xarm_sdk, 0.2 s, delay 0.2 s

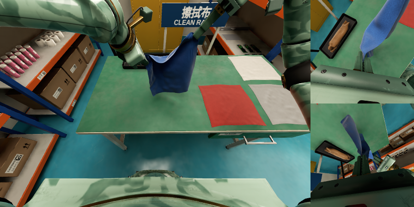R 534 -132 1120, 6 52 -85, -93 35 15, 2. L 540 40 1020, 48 -34 -81, -85 -40 -34, 2. Base. Head 0 56. Camera 179 0 1264, 56 0 -83, 0 -100 0
right.set_servo_cartesian([534.1, -132.1, 1119.8, 170.3, 30.2, -115.3])
right.set_gripper_position(13)
left.set_servo_cartesian([540.3, 40.4, 1020.2, -157.0, -28.6, -76.5])
left.set_gripper_position(15)
base.move(0.0, 0.0, 0.0)
head.move(0.0, 56.1)

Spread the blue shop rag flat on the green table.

right.set_servo_cartesian([509.4, -137.8, 1114.0, 170.0, 31.0, -116.6])
right.set_gripper_position(0)
left.set_servo_cartesian([513.3, 48.3, 1045.0, -158.8, -18.5, -80.2])
left.set_gripper_position(0)
base.move(0.2, 0.0, 0.0)
